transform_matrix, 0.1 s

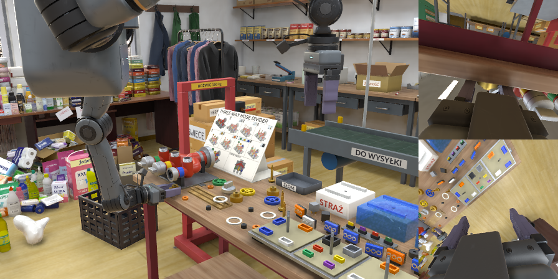R 529 -78 453, 0 0 -100, 0 -100 0, 94. L 206 545 18, 87 48 -8, -48 88 -1, 49. Base. Camera 160 -923 606, 13 96 -25, 99 -13 -2
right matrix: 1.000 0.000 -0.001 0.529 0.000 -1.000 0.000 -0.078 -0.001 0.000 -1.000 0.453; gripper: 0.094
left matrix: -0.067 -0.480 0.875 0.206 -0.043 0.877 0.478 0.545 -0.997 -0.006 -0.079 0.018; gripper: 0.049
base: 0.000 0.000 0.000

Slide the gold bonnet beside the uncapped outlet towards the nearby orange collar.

left matrix: -0.064 -0.479 0.875 0.212 -0.043 0.878 0.477 0.528 -0.997 -0.007 -0.077 0.017; gripper: 0.039
